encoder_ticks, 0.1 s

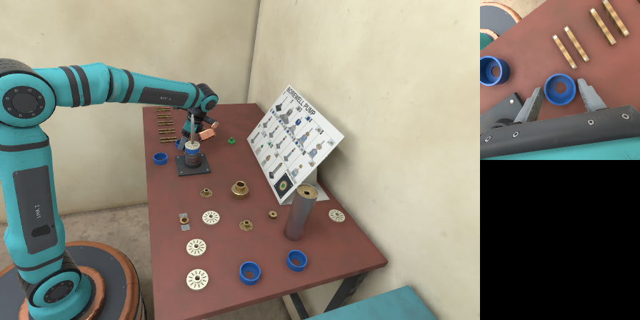R joints -46 5 104 17 85 47, 419 459 21, -37 3 -93, 9 100 0, 62. Camera 559 -475 624, 9 81 -58, 99 -4 11
1527,2104,3234,2238,3019,2585,62

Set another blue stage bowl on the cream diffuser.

1527,2104,3233,2237,3020,2584,47
